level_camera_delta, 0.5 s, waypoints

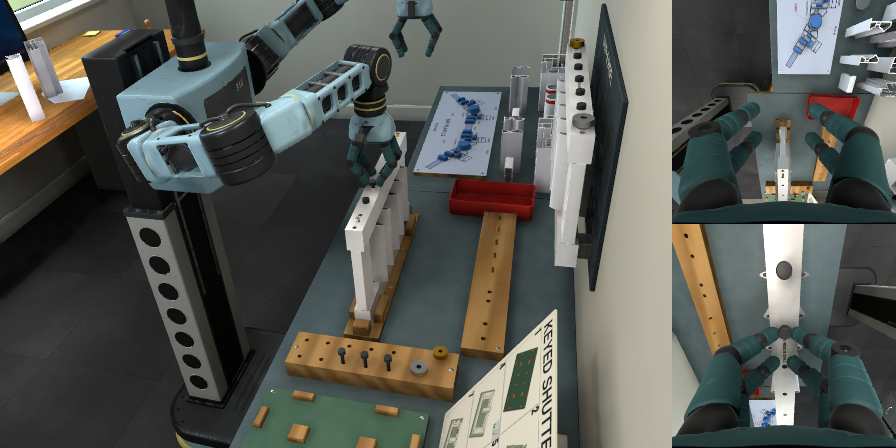R 17 581 1029, 0 100 0, -96 0 29, 11, tips 18 -12 132, 19 15 131, -19 11 131, -19 -12 130. L 148 484 1459, 0 100 -1, 96 -1 -29, 50, tips 18 33 131, 19 -33 131, -19 -33 131, -19 33 131. Base. Camera 834, -6 56 83, 99 10 0

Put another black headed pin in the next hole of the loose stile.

R500499500500500500507t500496500i500504500m500505500r500495500 L500500500500500500499t500500500i500500500m500500500r500500500 B500500500
